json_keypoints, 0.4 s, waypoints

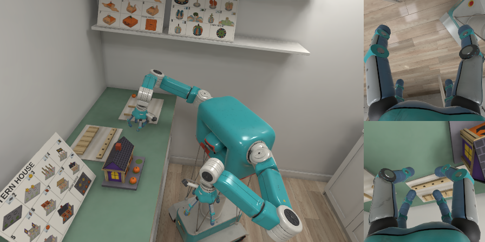R 483 -241 168, 16 -16 -97, 98 -12 18, 50, tips 0 -31 123, 32 0 123, 0 32 123, -32 0 123. L 385 327 138, 0 0 -100, 0 -100 0, 126, tips 0 73 123, 73 0 123, 0 -73 123, -73 0 123. Base. Camera 768 744 934, -41 -71 -58, -89 44 10
{"right": {"points": [464.1, -221.8, 285.0, 449.1, -237.3, 162.0, 517.1, -245.5, 174.4], "thumb": [0.0, -31.1, 123.3], "index": [31.7, 0.0, 123.0], "middle": [0.0, 31.8, 123.2], "ring": [-31.5, 0.0, 123.1]}, "left": {"points": [385.1, 327.1, 258.2, 384.8, 253.9, 138.3, 384.8, 400.0, 138.1], "thumb": [0.0, 72.7, 123.1], "index": [72.8, 0.0, 123.1], "middle": [0.0, -72.8, 123.1], "ring": [-72.8, 0.0, 123.1]}, "base": [0.0, 0.0, 0.000]}

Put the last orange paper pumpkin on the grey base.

{"right": {"points": [436.4, -358.4, 266.5, 415.6, -366.9, 143.6, 478.7, -394.7, 154.7], "thumb": [0.0, -31.4, 123.4], "index": [31.1, 0.0, 123.0], "middle": [0.0, 31.9, 123.1], "ring": [-31.6, 0.0, 123.0]}, "left": {"points": [384.8, 327.0, 258.2, 384.7, 253.9, 138.2, 384.7, 400.0, 138.2]}}
